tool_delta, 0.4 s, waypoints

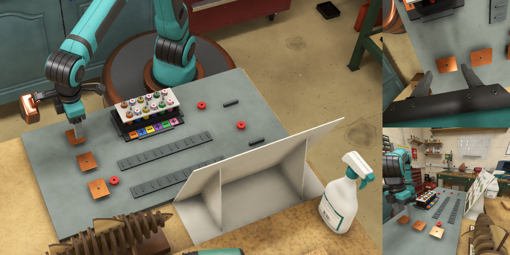R -272 1329 1105, 1 100 0, 43 0 -90, 70. Base. Camera 1411, 4 77 64, 100 -5 0

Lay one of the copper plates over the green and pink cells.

R499500540500500500500 B500500500
